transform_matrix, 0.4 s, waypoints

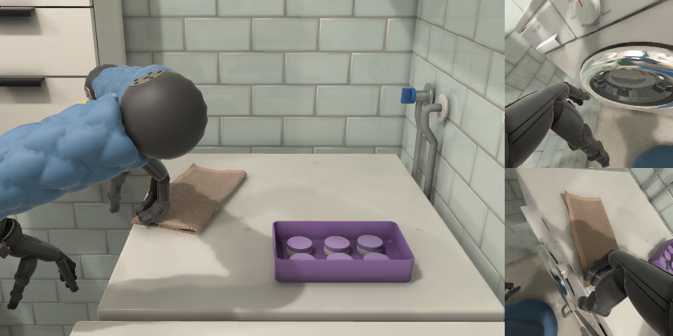R 468 -161 879, -38 15 -91, 85 -34 -40, 31, tips 17 22 123, 26 70 125, 6 70 124, -15 71 121. L 364 18 665, -11 0 -99, -99 0 11, 96, tips 17 13 122, 29 -106 123, 6 -107 125, -18 -107 121. Camera 21 -908 1298, 66 65 -38, 71 -71 0
right matrix: 0.368 0.850 -0.376 0.468 0.930 -0.337 0.148 -0.161 -0.001 -0.404 -0.915 0.879; gripper: 0.031; thumb: 0.017 0.022 0.123; index: 0.026 0.070 0.125; middle: 0.006 0.070 0.124; ring: -0.015 0.071 0.121
left matrix: 0.000 -0.994 -0.107 0.364 -1.000 0.000 -0.002 0.018 0.002 0.107 -0.994 0.665; gripper: 0.096; thumb: 0.017 0.013 0.122; index: 0.029 -0.106 0.123; middle: 0.006 -0.107 0.125; ring: -0.018 -0.107 0.121

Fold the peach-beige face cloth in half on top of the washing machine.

right matrix: 0.444 0.818 -0.365 0.489 0.896 -0.406 0.180 -0.151 -0.001 -0.407 -0.914 0.909; gripper: 0.032; index: 0.026 0.072 0.125; middle: 0.006 0.072 0.125
left matrix: 0.000 -0.994 -0.107 0.364 -1.000 0.000 -0.003 0.018 0.003 0.107 -0.994 0.665
